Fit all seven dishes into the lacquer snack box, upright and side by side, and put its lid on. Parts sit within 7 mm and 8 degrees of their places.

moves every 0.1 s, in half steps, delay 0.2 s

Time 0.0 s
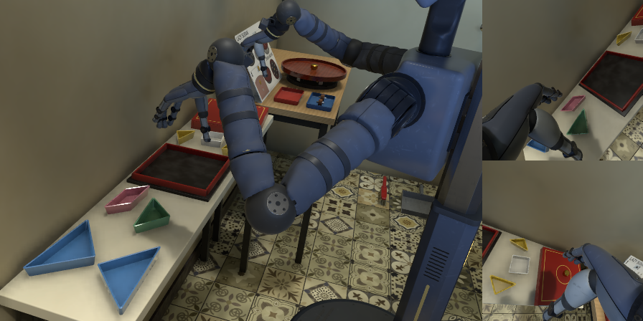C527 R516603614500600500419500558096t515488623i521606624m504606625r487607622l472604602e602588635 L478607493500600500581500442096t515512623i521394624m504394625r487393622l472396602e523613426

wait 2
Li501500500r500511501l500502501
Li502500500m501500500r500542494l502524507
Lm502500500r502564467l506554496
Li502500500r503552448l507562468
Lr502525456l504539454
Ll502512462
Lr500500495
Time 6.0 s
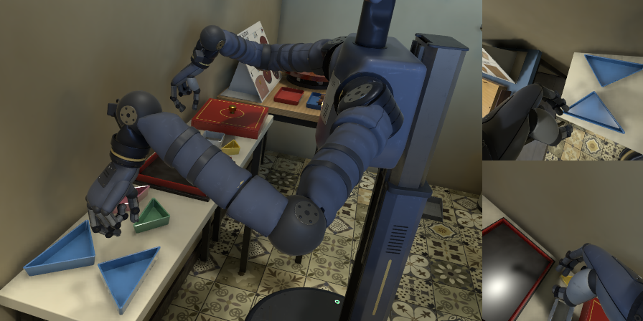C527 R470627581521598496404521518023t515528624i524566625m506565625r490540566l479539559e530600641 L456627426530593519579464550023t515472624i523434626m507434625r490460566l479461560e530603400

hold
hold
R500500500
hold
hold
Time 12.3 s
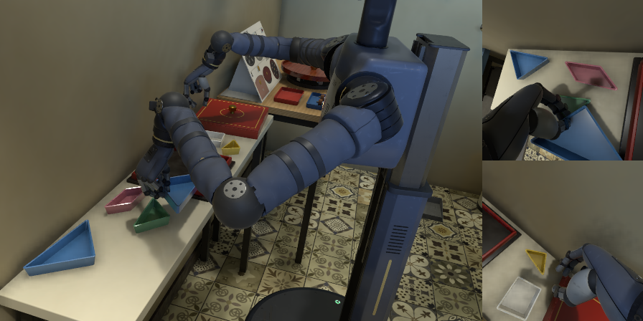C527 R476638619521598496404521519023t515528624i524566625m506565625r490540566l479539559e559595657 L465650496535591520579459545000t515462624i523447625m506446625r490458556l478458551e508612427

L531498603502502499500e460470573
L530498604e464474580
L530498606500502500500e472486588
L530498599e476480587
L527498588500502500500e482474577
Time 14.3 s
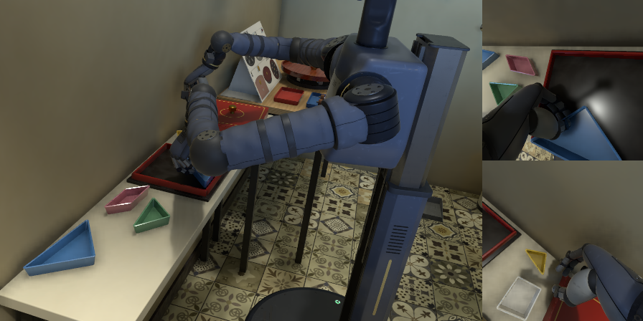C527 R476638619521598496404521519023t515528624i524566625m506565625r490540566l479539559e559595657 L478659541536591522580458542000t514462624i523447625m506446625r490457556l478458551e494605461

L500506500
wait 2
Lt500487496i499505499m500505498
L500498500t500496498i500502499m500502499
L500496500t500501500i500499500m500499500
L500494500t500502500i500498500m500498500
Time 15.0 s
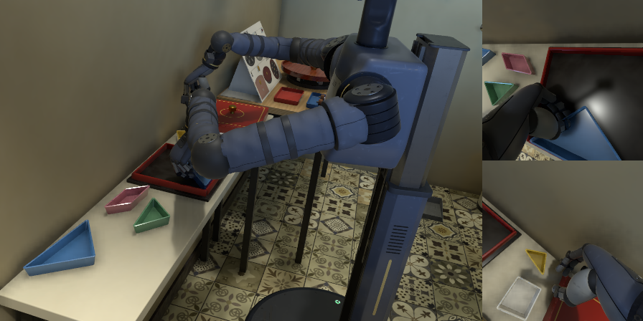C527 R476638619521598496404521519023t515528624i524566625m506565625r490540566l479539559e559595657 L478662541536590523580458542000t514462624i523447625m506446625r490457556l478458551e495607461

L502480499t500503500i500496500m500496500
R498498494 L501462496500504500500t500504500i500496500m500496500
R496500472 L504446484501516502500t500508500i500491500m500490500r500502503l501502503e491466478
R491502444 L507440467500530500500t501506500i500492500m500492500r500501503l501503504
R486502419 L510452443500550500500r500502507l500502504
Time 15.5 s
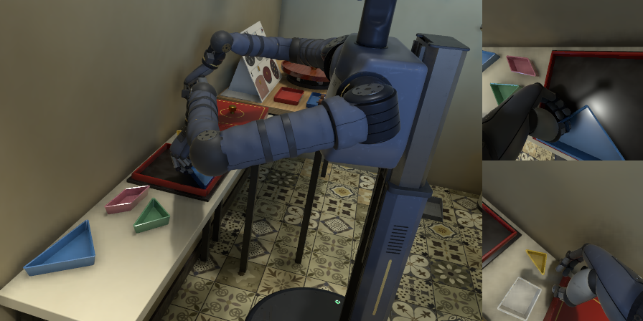C527 R476638618521598496404521519023t515528624i524566625m506565625r490540566l479539559e559595657 L478656541537591522581458540010t514467624i523442625m506442625r490457556l478458551e494605461

R481502403e434524468 L515472424498568501500t501502500i500497500r500500504
R481502395 L519486417498576501500r500500504l500500502
R480504393 L519490417500578500500r500500502
R483506395 L521490418500578500500r500500502l501500502
R481506395 L521490418501578502500r500500502
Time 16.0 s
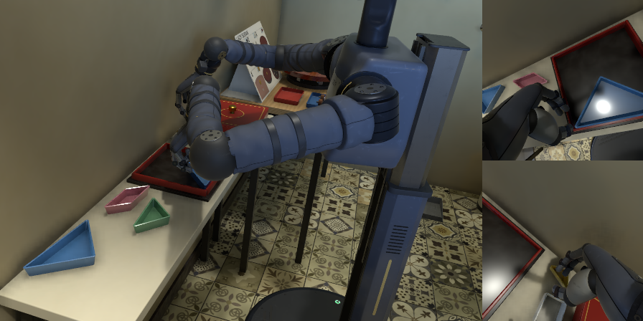C527 R472639594521598496404521519023t515528624i524566625m506565625r490540566l479539559e544601650 L482647522541591499591459491023t515472624i523434625m506435625r490459563l478460556e495597443

R480508393 L521492416501576502500r500500502l500500502
R480508393 L521492416501576502500r500501501l500500502e546478419
R482510393e437514425 L522490416501578502500r500501501
R482510395e443508421 L522490416500578500500
R481510395e448508418 L522490414500578500500
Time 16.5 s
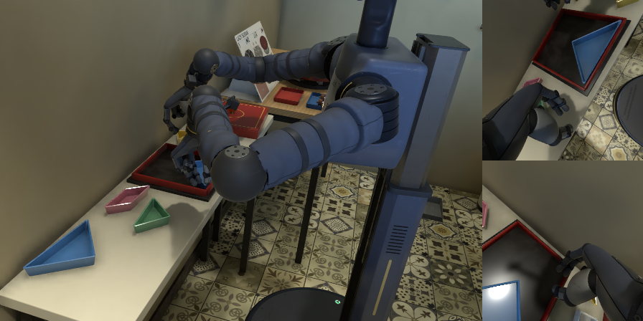C527 R467641565521598496404521519023t515528624i524566625m506565625r490540566l479539559e524608631 L488644499528592473563461433023t515472624i523434625m506435625r490459566l478460559e506592419

R481514395e453508414 L524492413501578502500l501501501
R481516395 L524492413501578502500
R482516395 L524492413500578500500
R483516395 L524490413502578499500
R481518397499500502500 L521490412502578499500
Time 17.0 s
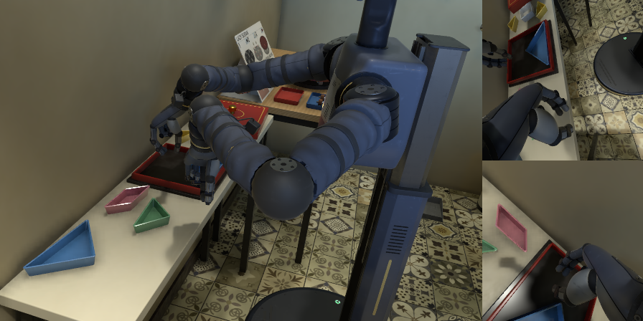C527 R461645537521598496404521519023t515528624i524566625m506565625r490540566l479539559e510610608 L493642475502592462503462408023t515472624i523434625m506435625r490460566l479461560e523588401

R483518396 L521492410500578500500
R483520395e485486404 L523492409499576498500
R481520395e484464407 L523492409501576498500
R482520399e485448408 L521492410501576498500
R483518409e492448412 L517492418499570498500
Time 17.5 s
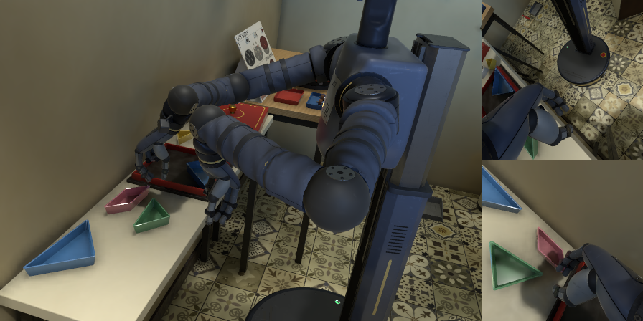C527 R457650508521598496404521519023t515528624i524566625m506565625r490540566l479539559e505610581 L499639451477593472441463428023t515472624i523434625m506435625r490460566l479461560e541584391

R486514425e499456423 L514494431500558500500
R491508457e502474453 L509496462500534500500
L503498489498512499500
hold
hold
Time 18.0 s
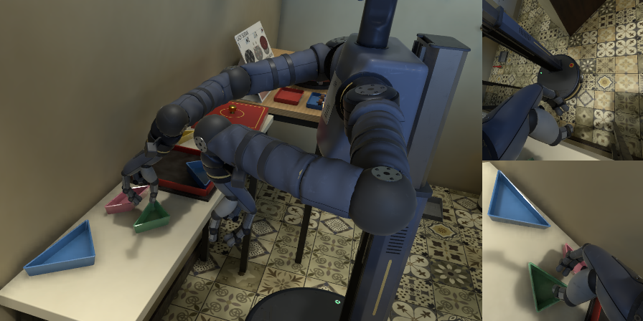C527 R454654489520598496404521519023t515528624i524566625m506565625r490540566l479539559e503599560 L502638435466593487414464464023t515472624i523434625m506435625r490460566l479461560e554580386

L500500500500500500500
hold
hold
R500500500
hold
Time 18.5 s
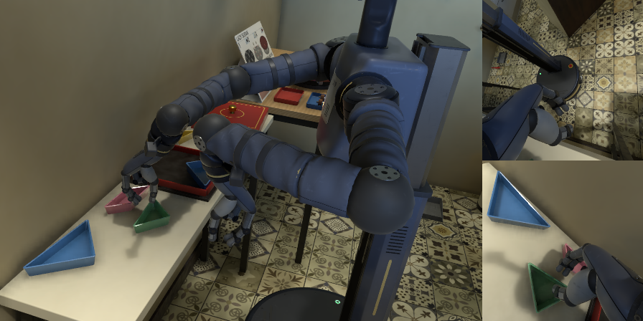C527 R453654489520598496404521519023t515528624i524566625m506565625r490540566l479539559e503598560 L502638435467593487413464465023t515472624i523434625m506435625r490460566l479461560e554580386

hold
hold
R500522500t500505500i500495500m500495500 L500500500
R500544500
R500546500t500505500i500495500
R500536500t500504500i500495500m500495500
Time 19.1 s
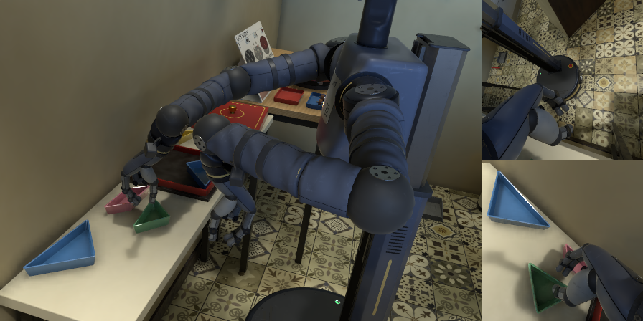C527 R453655489520598496404521519022t515528624i524565625m506565625r490540566l479539559e503599560 L502638435467593487413464465023t515472624i523434625m506435625r490460566l479461560e554580386

R502524501t500504500i500495500m500495500
R501512502t500504500i500495500m500495500
Rt500504500i500494500m500495500
Rt500504500i500494500m500495500
Rt500504500i500495500m500495500
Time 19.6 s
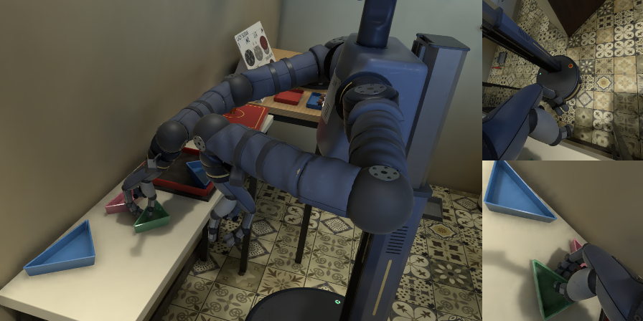C527 R453664489520598496404521519007t515535624i524557626m506557625r490540566l479539559e505604558 L502638435467593487413464465023t515472624i523434625m506435625r490460566l479461560e554580386

Rt500504499i499498499m500499499
Rt501511496i498496497m500497497r500501498l500500498
Rt502517493i498494496m500495495r500500497l501500497
Ri498493497m500493496
R501500502i498491497m499492497r500500497l501501497
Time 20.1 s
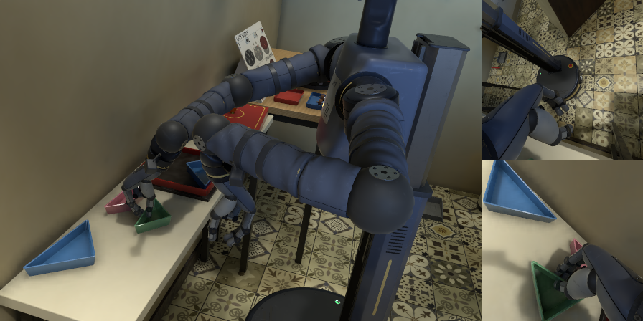C527 R453664489520598496404521519002t515537625i524553626m506554625r490540566l479539559e505604558 L502638435467593487413464465023t515472624i523434625m506435625r490460566l479461560e554580386

Rr500500497
Rl500500498
Ri498492497r500500497l500500498
hold
R500492500r500501497l500501498
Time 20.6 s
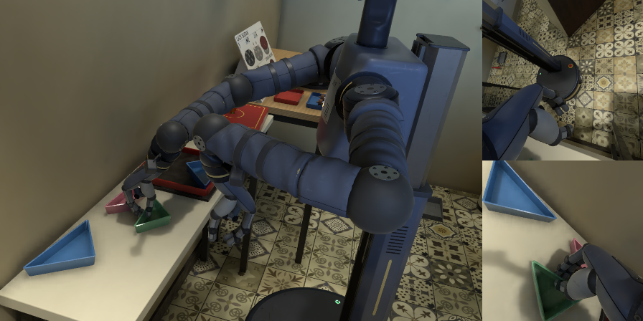C527 R453664489520598496404521519000t515538624i524553625m506553625r490540561l479540555e505604559 L502638435467593487413464465023t515472624i523434625m506435625r490460566l479461560e554580386

R500476500
R500456506501496502500
R502440514501490504500r500501498l500501499
R505442530501476502500e481472554
R506456553499456498500e482480585
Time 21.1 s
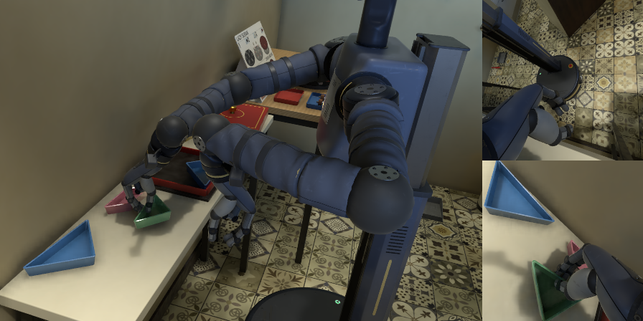C527 R453659489520598496404520518000t515538624i524553625m506553625r490541558l478541552e504602560 L502638435467593487413464465023t515472624i523434625m506435625r490460566l479461560e554580386

R508476569500444494500r499502499l500501499e489490600
R508490575500440494500e497498599
R510498572501440496500e503498591
R509500570501440496500
R511500570503440495500
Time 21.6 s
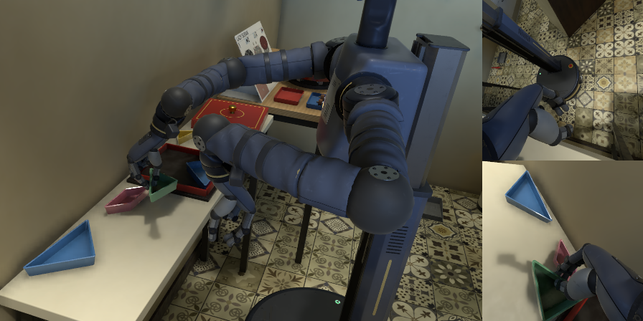C527 R455650504521598505405521479000t515538624i524553625m506553625r490543556l478542551e501598582 L502638435467593487413464465023t515472624i523434625m506435625r490460566l479461560e554581386

R510500572503442495500
R510500572503442495500
R512500574503440495500
R511500572503440497500
R510500572503440497500
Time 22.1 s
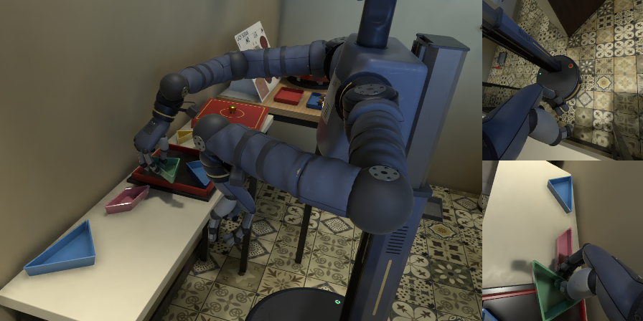C527 R457650524518597518431525432000t515538624i524553625m506553625r489543556l478542551e504598602 L502638435467593487413464465023t515472624i523434625m506435625r490460566l479461560e554580386

R511500572503440497500
R512500574504440499500
R511498572504440499500e515490535
R512498574506440498500
R512498574506440498500
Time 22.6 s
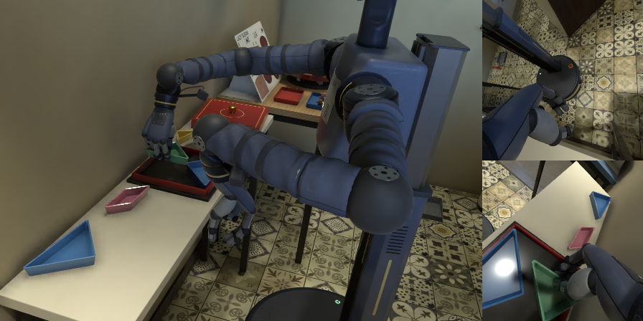C527 R460650544506596528478528407000t515538624i524553625m506553625r489543556l478542551e509598615 L502638435467593487413464465023t515472624i523434625m506435625r490460566l479461560e554580386

R511500572504440501500
R510500568504444501500
R510500562504450501500
R507500544504466499500
R504500520502484499500
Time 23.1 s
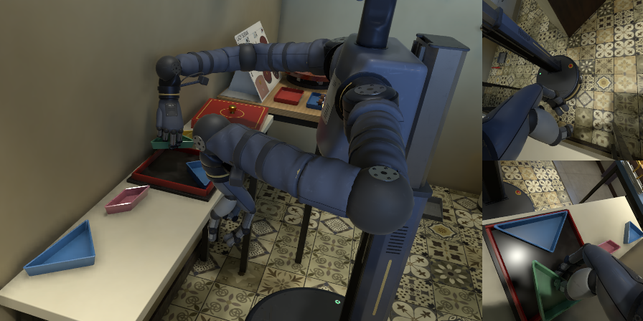C527 R462650563489595530530532410000t515538624i524553625m506553625r489543556l478542551e513596624 L502638435467593487413464465023t515472624i523434625m506435625r490460566l479461560e554581386

hold
hold
hold
R499512502494500495500
R499526502489498493500
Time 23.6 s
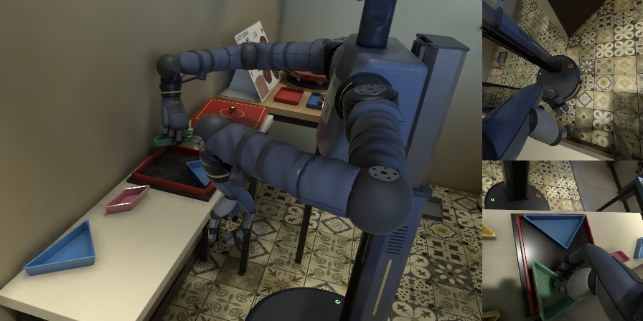C527 R463650569484594530544533416000t515538624i524553625m506553625r489543556l478542551e515596626 L502638435467593487413464465023t515472624i523434625m506435625r490460566l479461560e554581386

R499534502490498495500
R498534501e501510498
R500532500
R501528498
R502522499
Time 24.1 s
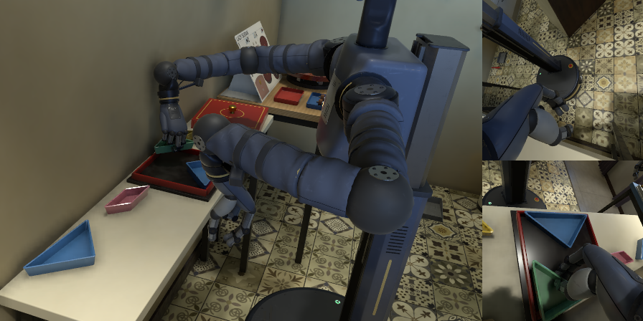C527 R463657569488596524545527415000t515538624i524553625m506553625r489543556l478542551e515599625 L502638435467593487413464465023t515472624i523434625m506435625r490460566l479461560e554580386

R500514500
R500506500
hold
hold
Rt500508498i499496499m500497499
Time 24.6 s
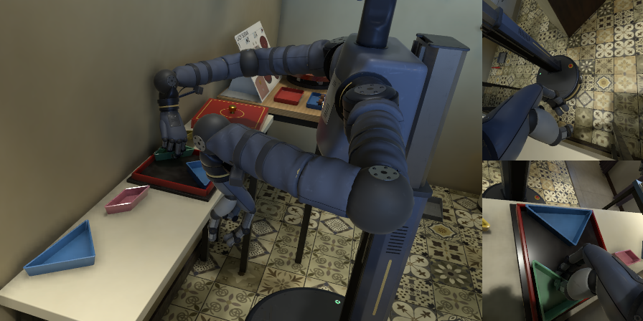C527 R463662569487596524545527415000t515538624i524553625m506553625r489543556l478542551e516601624 L502638435467593487413464465023t515472624i523434625m506435625r490460566l479461560e554580386

Rt501500500i500500501m500499500
R501498502t500498500i500502500m500502500
R501494502t500498500i500503500m500503500 L496500501
R500480500t500497500i500507501m500504500 L473502508
R501462502500498500500t500493500i500510500m500509500r500499502l500499501 L446502516
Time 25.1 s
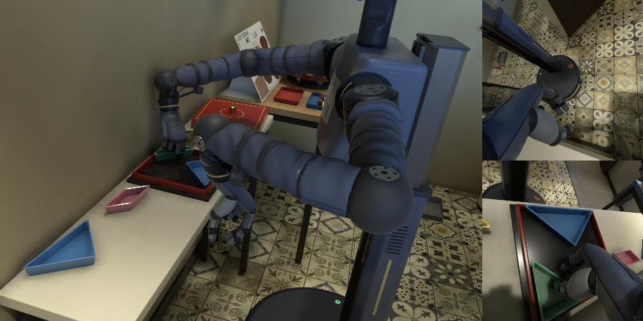C527 R463662569487596524545527415003t515536625i524554626m506554625r489543556l478542551e516601625 L502638435467593487413464465023t515472624i523434625m506435625r490460566l479461560e554580386

R508446514500490500500t500492500i500509499m500510500r501496504l501498505 L421506522
R524438530499476498500t500495500r500499505l500499503 L404508527
R544446556498456499500r500499503l501498505 L399510531e410512542
R563462575497438497500r500501505l500500503 L399512533
R570474587499430496500e546478555 L397514531
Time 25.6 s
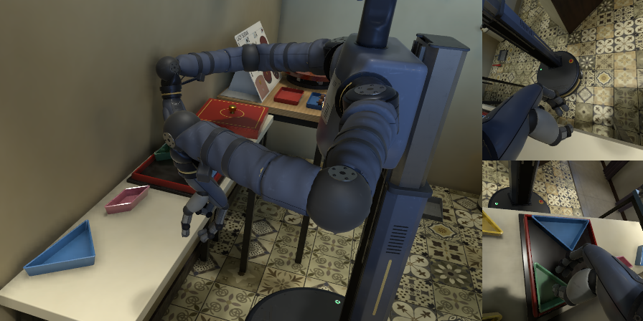C527 R465650572485596522553527419022t515528624i524564625m506565625r490540559l478541554e517597628 L486639439467594487413465465023t515472624i523434625m506435625r490460566l479461560e538584392

R571480589499426496500l500500502e552476555 L397520531
R571482589499426496500r500500502 L398526529
R571482589500426494500 L398530529499500502500
R572480591500426494500r500499501l501500501e566466551 L400532528
R571482589501428496500r500499501e568464546 L402534528
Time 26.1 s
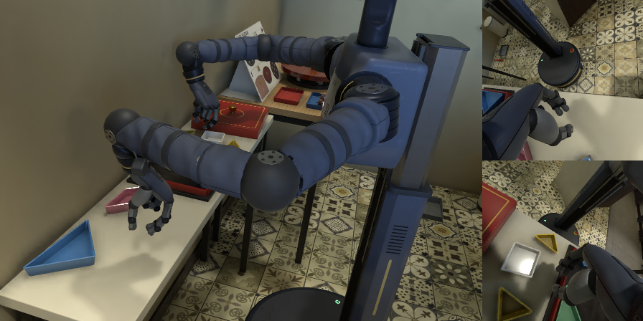C527 R483643594477597508591525466023t515528624i524565625m506566625r490541564l478540558e530591643 L458644448468594487413465465023t515472624i523434625m506435625r490460566l479461560e516588407

R564484579501436496500e569474540 L411530525
R553486565501446496500l500499501 L425526521
R531492539501466496500 L455516511
R510498514
hold
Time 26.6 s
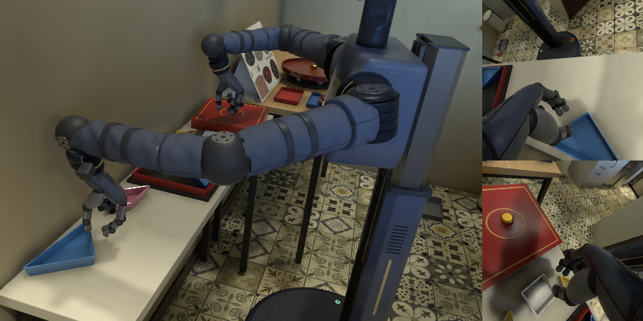C527 R500638615479598494594522525023t515528624i524565625m506566625r490540566l479540559e548584655 L433653455468594486413465465023t515472624i523434625m506435625r490460566l479461560e499591431

hold
hold
hold
R500500500 L501522502t500495500i500504500m500504500
L502544499
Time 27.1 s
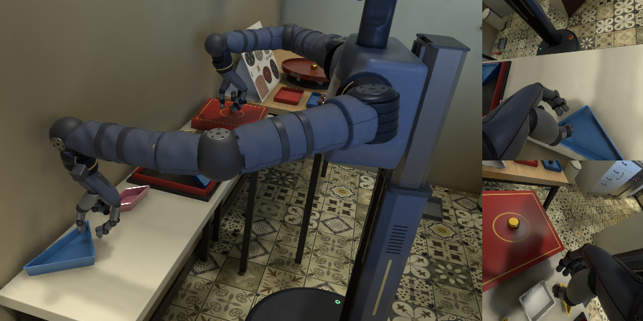C527 R501638617480598493593521531023t515528624i524565625m506566625r490540566l478539560e550584656 L432653455467593486414464465023t515472624i523434625m506435625r490460566l479461560e498591433

L502548499t500495500i500504500m500504500
L500538500t500496500i500504500m500505500
L500522500t500496500i500504500
L500510500t500496500i500504500m500505500
Lt500496500i500505500m500505500
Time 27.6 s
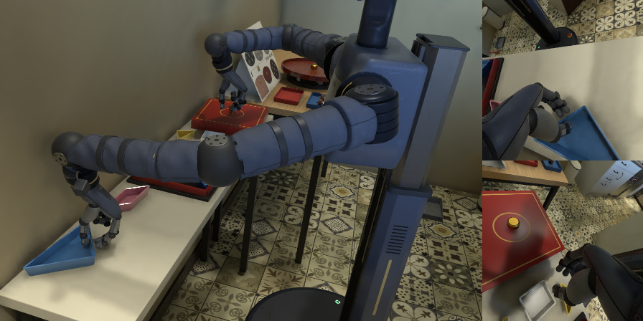C527 R501638617480598493593521531023t515528624i524565625m506566625r490540566l478539560e550584656 L432662455467593486414464465013t515467624i523439625m506439625r490460566l479461560e498596435

L500502500t500496500i500505500m500505500
Lt500496500i500505500m500505500
L500500500t499500500i500505500m500499500
L500496500t500493498i500502499m500503499r500500499l500500499
L500484500499500502500t501486495i499504498m500505497r500500497l500500498
